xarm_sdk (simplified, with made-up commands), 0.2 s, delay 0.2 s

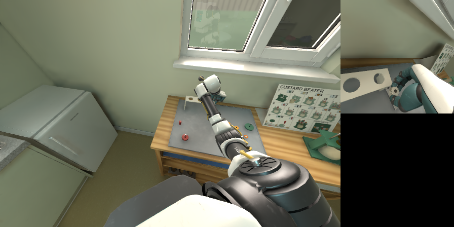R 470 -563 1002, 0 1 -100, 12 -99 -1, 12, tips 15 30 124, 24 59 125, 6 57 125, -10 43 56, -22 41 51. Base. Head -25 48. Camera 64 -39 1542, 60 -28 -74, -42 -91 0
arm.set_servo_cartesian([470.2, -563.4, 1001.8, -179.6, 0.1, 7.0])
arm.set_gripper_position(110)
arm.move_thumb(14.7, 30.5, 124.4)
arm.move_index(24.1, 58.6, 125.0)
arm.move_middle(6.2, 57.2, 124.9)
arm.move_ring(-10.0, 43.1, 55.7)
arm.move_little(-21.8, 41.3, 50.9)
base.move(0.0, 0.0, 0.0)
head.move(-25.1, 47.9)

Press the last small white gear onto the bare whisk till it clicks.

arm.set_servo_cartesian([467.9, -606.2, 1057.0, -179.5, 0.3, 22.2])
arm.set_gripper_position(0)
arm.move_thumb(16.3, 48.3, 118.9)
arm.move_index(22.2, 49.8, 121.9)
arm.move_middle(5.5, 49.7, 120.9)
arm.move_ring(-10.4, 42.6, 55.8)
arm.move_little(-21.4, 41.3, 50.9)
base.move(-0.1, -0.1, 0.0)
